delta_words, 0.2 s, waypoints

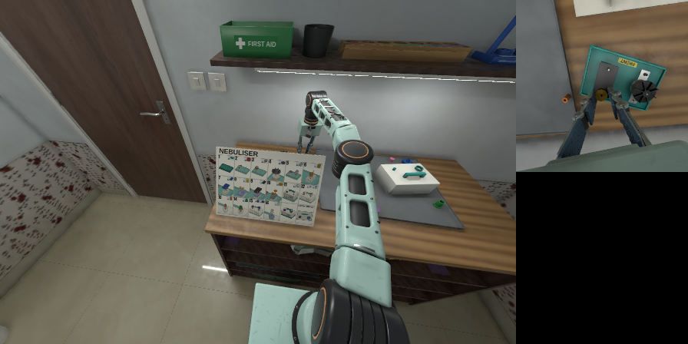R 239 582 705, 0 100 0, -100 0 -1, 28. Base. Camera 682, 0 72 69, 100 0 0

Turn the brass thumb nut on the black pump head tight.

R left 2 up 1 away 1 cw 15 tipleft 1 close 28 B500500500
